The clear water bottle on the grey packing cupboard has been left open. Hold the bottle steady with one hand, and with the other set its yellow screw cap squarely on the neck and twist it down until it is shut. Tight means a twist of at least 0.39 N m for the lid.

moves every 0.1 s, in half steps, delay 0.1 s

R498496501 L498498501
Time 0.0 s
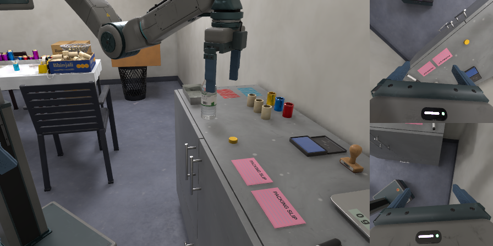C525 R452547303535592518540503408110e367534343 L521547402500600500557500582110e452526450

R502500506500500497500 L500500513495496494500
R505504514502500496500 L502502529489492483493
R512508521502500493500 L503504559486484475500
R516510531504500492500 L500502588488476474495
R522514538504500489500 L495502615490470477500
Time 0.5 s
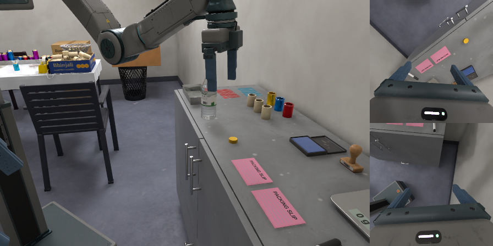C525 R453548304537591519540503408110e367534344 L522548407509600495552500585098e450531455

R527518545505500486496 L495502630490466480494
R531522547505500484500 L491504639492464483500
R534524550507500482500 L491504641493462488495
R536526553508500481500 L489502643495462491500
R536528556508500481500 L488502644499462493494
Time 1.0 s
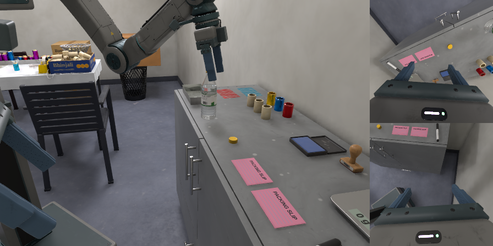C525 R459552313546586523540503409106e366538349 L521549433523597493530500595087e446543478

R536526556508500481500 L486502645501462494500
R536526556508500481497 L486502645504460495495
R536526556510500480500 L486500645506460495500
R534526554508500481496 L486500645508460497495
R534526554507498479500 L486500645507460492500
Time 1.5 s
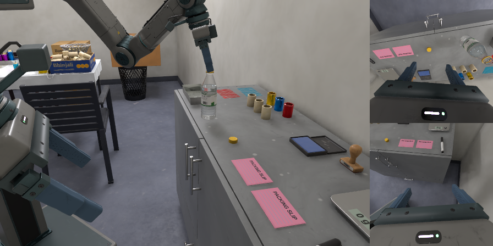C525 R467558324556578527541503409103e366543357 L519550462528596501503498600071e445544508

R535526551507498479500 L488502644504460489494
R531524550508500481500 L488502644502460486500
R527520545508500484500 L488502644499460486497
R522518538506500485500 L487500634498464484500
R520514532504500489500 L489498620499468486500
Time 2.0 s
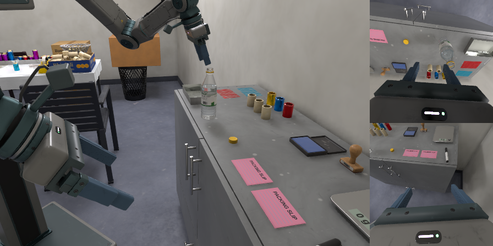C525 R474563334565569532542502409102e365547365 L518551491533594511475497597062e442532544

R516512523503500490500 L491498596499474488500
R512508519504500492500 L493498569498482491500
R507506512 L495496542499488496500
L496496521500494497497
L496496508500498500497
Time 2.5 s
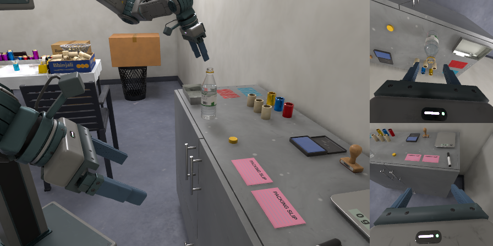C525 R477566338569564533542502409102e365548369 L517551507538591516461500592062e440510568

L495496504500500500497
R497498500 L497496502500500500497
L496496501500500500497
hold
hold
L497498500
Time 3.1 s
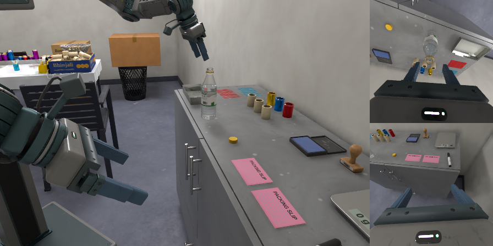C525 R477566338569564533542502409102e365548370 L517551508538591516461500592059e440507570

hold
R496496498
R494494499
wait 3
L507516502500500500496
L519536505500500500490
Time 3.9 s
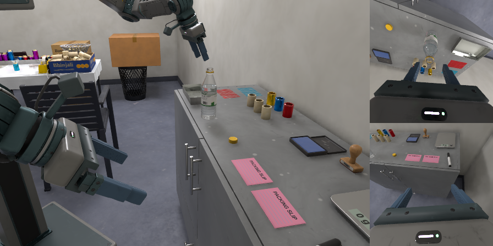C525 R477566338569564533542502409102e365548369 L517551508538591516461500592059e440507570

L529556508
L535564509500498497494
L533562510
L528552506
L518532504
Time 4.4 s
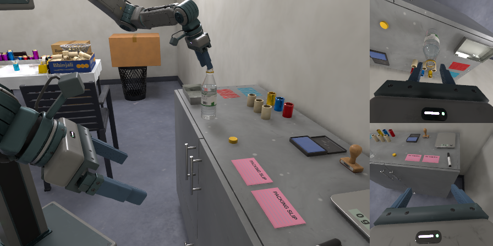C525 R477566338569564533542502409102e365548369 L523562509538591516460500592045e437518564

L507516502
hold
hold
hold
hold
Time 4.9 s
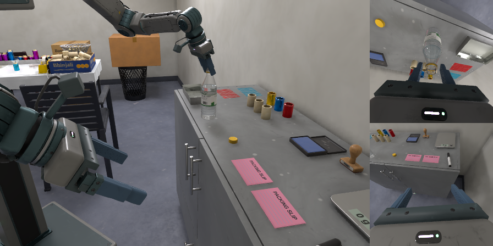C525 R477566338569564533542502409102e365548369 L525566510538591517460500592045e437522561

hold
hold
L494492499
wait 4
L497496500500500500495
hold
hold
hold
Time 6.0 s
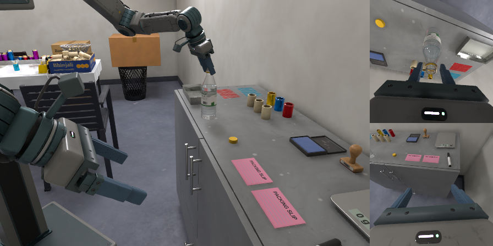C525 R477566338569564533542502409102e365548369 L525566510538591517460500592045e437522561

hold
L497496500500500500495
hold
L497496500500500500495
hold
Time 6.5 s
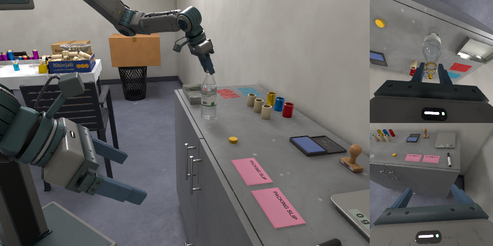C525 R477566338569564533542502409102e365548369 L525566510538591517460500592035e437522561

L497496500500500500495
hold
L497496500500500500495
hold
L497496500500500500495
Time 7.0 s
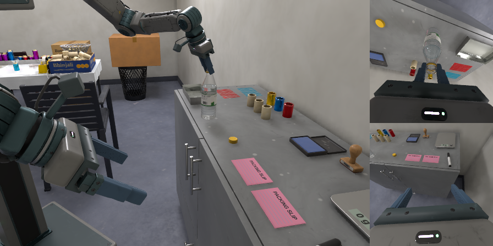C525 R477566338569564533542502409102e365548369 L525566510538591517460500592026e437522561

hold
hold
R500500503500500497497 L495476494500506500500
R503502508 L495456484499510498500
R505504514502500496500 L494440459499516498500
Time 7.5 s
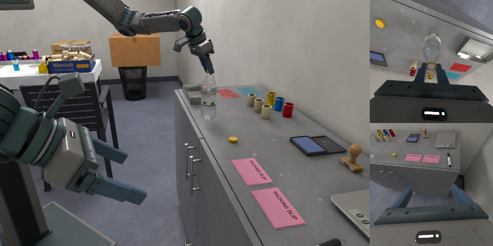C525 R477566338569564533542502409102e365548369 L525566510538591516460500592025e437522561

R508506517502500493500 L490436432499522498500
R509508518504500492500 L488450400500526500500
R510510520504500492500 L487468376502528499500
R514512522503500490500 L488484360502528499500
R516514528504500489500 L487490353499528498500
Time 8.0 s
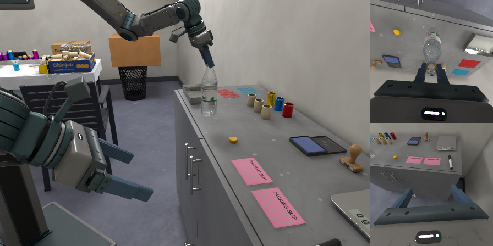C525 R479567342572561534542502409099e365549372 L524556496540591511474500597025e440528552

R519514531504500489497 L486492354499528498500
R519514534506500488500 L484492355499528498500
R520514535506500488500 L484492355499528498500
R520516535505500486496 L484492353499530498500
R521516537505500486500 L483492351499530498500
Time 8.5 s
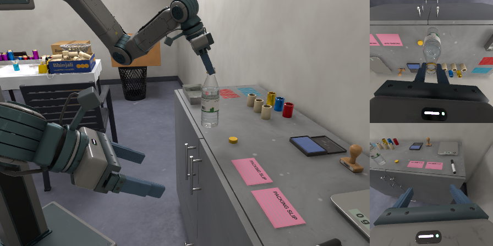C525 R484571348576554536542501409096e366550376 L522556468541591503493500600025e438546520

R521516534505500486500 L484492353499530498500
R520516535506500488500 L484494353499528498500
R521516537506500488500 L483492354499528498500
R521516537506500488497 L483494354500528500500
R520516535505500486500 L483492354500528500500
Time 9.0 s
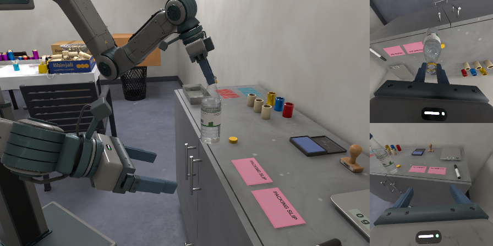C525 R489575355580546538542501409095e367550381 L519556438541591494513500599025e434552488

R519516534505500486500 L483492354499528498500
R517514532506500488500 L483492354497530500500
R516512531504500489500 L481496355497530500500
R514510527504500489500 L484496355499530498500
R514510525503500490500 L484502358499528498500
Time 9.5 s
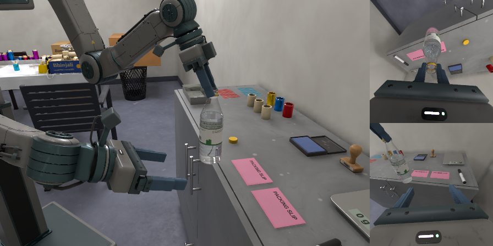C525 R493579361584538539542500409092e368550384 L517556409539591486532500595025e429548463

R512508521504500492500 L483504364499528498500
R510506520502500493500 L484506375499524498500
R508504517 L485506393499522498500
R505502514502500496500 L487506414500518500500
R504500512502500496500 L491502436498514501500
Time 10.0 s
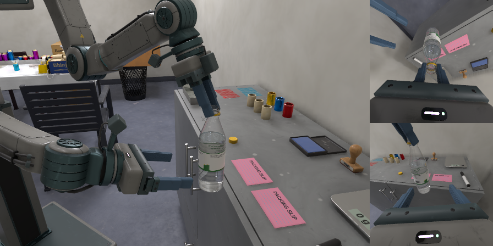C525 R496581365586532540542500409092e370549386 L514558383536591480549500587025e426541445

L493500462
R499498506 L495496481
hold
hold
hold
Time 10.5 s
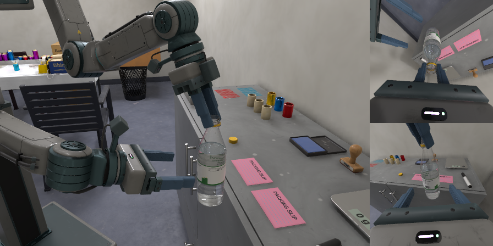C525 R497582367586531540542500409092e370549386 L513560374534591477554501584025e427538441

hold
hold
R497496502
R498494504
hold
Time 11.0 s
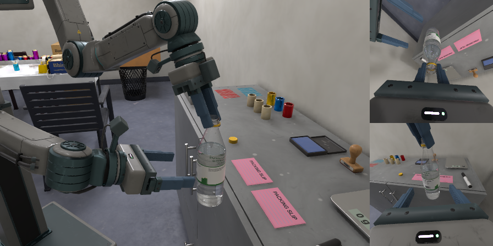C525 R497582367586531540542500409092e370549386 L513560374534591477554501584025e427538441

hold
hold
hold
R515498509500500500496
R535500519
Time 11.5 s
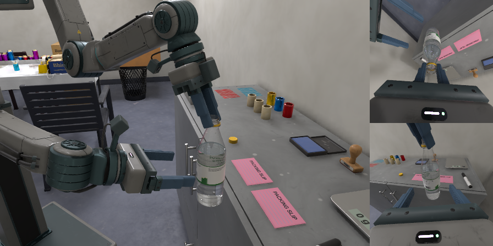C525 R497581367586531540542500409092e370549387 L513559374534591477554501584025e427538441

R558502529
R574504536
R580506542498498501496
R579504540
R565502535497500500496
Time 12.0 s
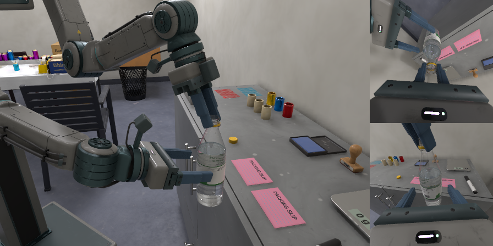C525 R508583372586531541543500410084e380542385 L513560374534591477554501584025e427538441

R549500528
R528500516500500500496
R512496509500500500500
R501496504500500500497
hold
